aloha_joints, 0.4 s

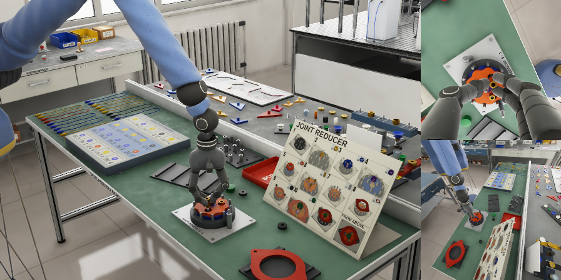R joints 1 129 -86 105 -5 25 -21, 97 -940 98, -2 2 -100, -36 93 3, 4, tips 0 -14 176, 15 13 178, -15 14 178. Torso joints 693. Base. Camera -1157 -1422 905, 85 32 -41, 32 -94 -6
[0.017, 2.256, -1.505, 1.834, -0.091, 0.438, -0.367, 0.03, 0.000, -0.014, 0.176, 0.015, 0.013, 0.178, -0.015, 0.014, 0.178, 0.693, 0.000, 0.000, 0.000]

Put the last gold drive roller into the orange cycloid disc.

[0.004, 2.236, -1.491, 1.814, -0.105, 0.455, -0.366, 0.01, 0.000, -0.012, 0.176, 0.015, 0.011, 0.178, -0.015, 0.013, 0.178, 0.693, 0.000, 0.000, 0.000]
